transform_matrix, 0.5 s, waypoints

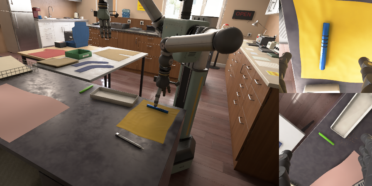R 583 -117 390, 0 0 -100, -1 100 0, 126, tips 0 -74 145, 23 72 147, 0 72 147, -23 72 147. L 332 278 86, -1 -1 -100, 75 66 -2, 126, tips 0 73 145, 23 -102 129, 0 -72 147, -23 -102 129. Base. Camera 797 995 527, -37 -82 -44, -92 38 8
right matrix: -1.000 -0.011 -0.003 0.583 -0.011 1.000 -0.003 -0.117 0.003 -0.003 -1.000 0.390; gripper: 0.126; thumb: 0.000 -0.074 0.145; index: 0.023 0.072 0.147; middle: 0.000 0.072 0.147; ring: -0.023 0.072 0.147
left matrix: -0.659 0.752 -0.014 0.332 0.752 0.659 -0.010 0.278 0.002 -0.017 -1.000 0.086; gripper: 0.126; thumb: 0.000 0.073 0.145; index: 0.023 -0.102 0.129; middle: 0.000 -0.072 0.147; ring: -0.023 -0.102 0.129
base: 0.000 0.000 0.000

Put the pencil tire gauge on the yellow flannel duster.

right matrix: -0.972 -0.235 -0.003 0.610 -0.235 0.972 -0.001 -0.125 0.003 0.000 -1.000 0.299; gripper: 0.093; thumb: 0.000 -0.058 0.145; index: 0.023 0.051 0.147; middle: 0.000 0.051 0.147; ring: -0.023 0.051 0.147
left matrix: -0.658 0.753 -0.014 0.403 0.753 0.658 -0.012 0.339 0.000 -0.018 -1.000 0.085; gripper: 0.093; thumb: 0.000 0.058 0.145; middle: 0.000 -0.051 0.147; ring: -0.023 -0.103 0.129
